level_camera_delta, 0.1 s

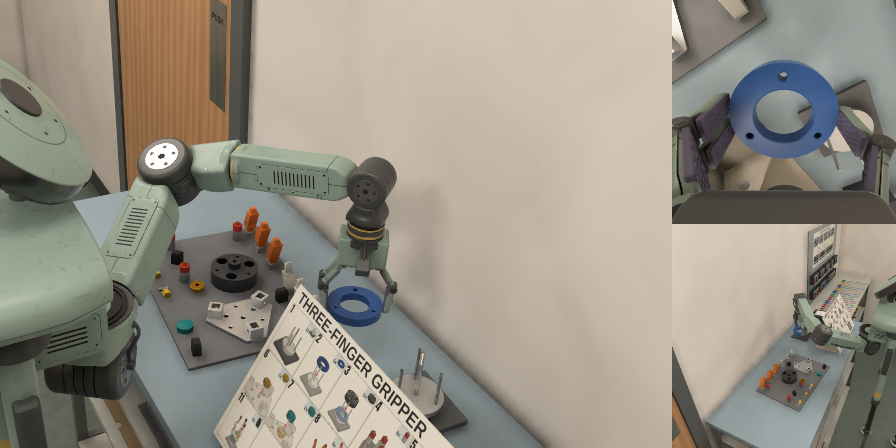R 110 862 1148, -1 100 -1, 100 1 -5, 99. Base. Camera 1014, 5 52 85, 100 -9 0

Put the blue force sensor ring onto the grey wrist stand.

R548489456500500499489 B500500500
